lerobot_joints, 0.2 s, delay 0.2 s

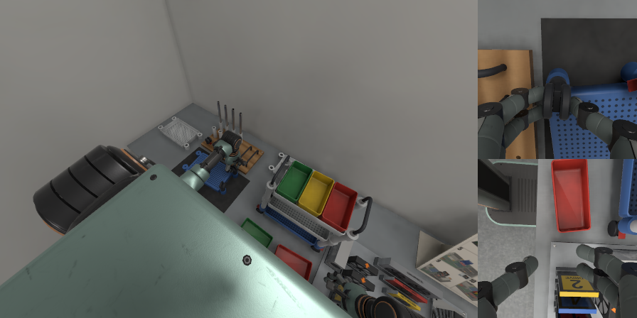R joints -34 10 140 17 -102 4, 235 -216 172, 4 16 -99, 99 10 5, 42, tips 0 -30 145, 12 29 147, -12 29 147. L joints 7 17 86 17 -91 -4, 458 349 78, 3 0 -100, -100 5 -3, 22, tips 0 19 145, 12 -20 147, -12 -20 146. Torso joints 829. Base. Head 37 55. Camera 109 44 828, 45 35 -82, 61 -79 0
{"right_j1.pos": -34.5, "right_j2.pos": 9.7, "right_j3.pos": 140.3, "right_j4.pos": 17.3, "right_j5.pos": -101.8, "right_j6.pos": 3.8, "right_grip.pos": 33, "right_thumb_x.pos": 0.0, "right_thumb_y.pos": -30.1, "right_thumb_z.pos": 145.2, "right_index_x.pos": 11.5, "right_index_y.pos": 28.8, "right_index_z.pos": 146.8, "right_middle_x.pos": -11.5, "right_middle_y.pos": 28.7, "right_middle_z.pos": 146.6, "left_j1.pos": 6.6, "left_j2.pos": 17.2, "left_j3.pos": 86.0, "left_j4.pos": 16.9, "left_j5.pos": -91.3, "left_j6.pos": -4.1, "left_grip.pos": 17, "left_thumb_x.pos": 0.0, "left_thumb_y.pos": 18.9, "left_thumb_z.pos": 144.9, "left_index_x.pos": 11.5, "left_index_y.pos": -19.9, "left_index_z.pos": 146.8, "left_middle_x.pos": -11.5, "left_middle_y.pos": -20.5, "left_middle_z.pos": 146.3, "t1.pos": 828.8, "forward.pos": 0.0, "left.pos": 0.0, "turn_left.pos": 0.0, "pan.pos": 37.4, "tilt.pos": 55.0}

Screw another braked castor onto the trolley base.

{"right_j1.pos": -34.4, "right_j2.pos": 9.7, "right_j3.pos": 140.3, "right_j4.pos": 17.3, "right_j5.pos": -101.8, "right_j6.pos": 3.8, "right_grip.pos": 33, "right_thumb_x.pos": 0.0, "right_thumb_y.pos": -30.4, "right_thumb_z.pos": 145.2, "right_index_x.pos": 11.5, "right_index_y.pos": 28.7, "right_index_z.pos": 146.1, "right_middle_x.pos": -11.5, "right_middle_y.pos": 29.0, "right_middle_z.pos": 146.2, "left_j1.pos": 8.6, "left_j2.pos": 16.9, "left_j3.pos": 83.6, "left_j4.pos": 17.8, "left_j5.pos": -91.6, "left_j6.pos": -57.5, "left_grip.pos": 6, "left_thumb_x.pos": 0.0, "left_thumb_y.pos": -2.9, "left_thumb_z.pos": 135.0, "left_index_x.pos": 11.5, "left_index_y.pos": 0.0, "left_index_z.pos": 139.7, "left_middle_x.pos": -11.5, "left_middle_y.pos": -2.8, "left_middle_z.pos": 140.1, "t1.pos": 828.8, "forward.pos": -0.1, "left.pos": 0.1, "turn_left.pos": 0.0, "pan.pos": 37.4, "tilt.pos": 55.0}
